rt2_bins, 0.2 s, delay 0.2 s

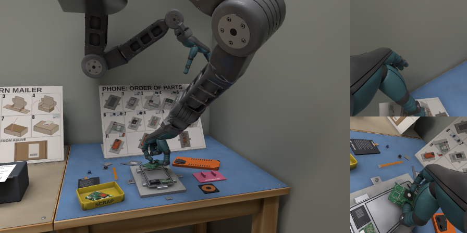R 170 5 42, -1 1 -100, -51 86 1, 18, tips 17 24 107, 17 69 107, 7 45 63, -10 42 56. L 402 220 328, 0 0 -100, -100 0 0, 96, tips 15 12 123, 21 -106 124, 4 -106 125, -13 -107 122. Base. Camera -23 -805 368, 30 93 -20, 95 -30 1

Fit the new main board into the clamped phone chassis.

0 128 136 127 128 128 102 246 128 128 128 128 128 128 128 128 128 128 128 128 128 128 128 128 128 128 0 128 128 128 128 128 128 128 128 128 128 128 128 128 128 128
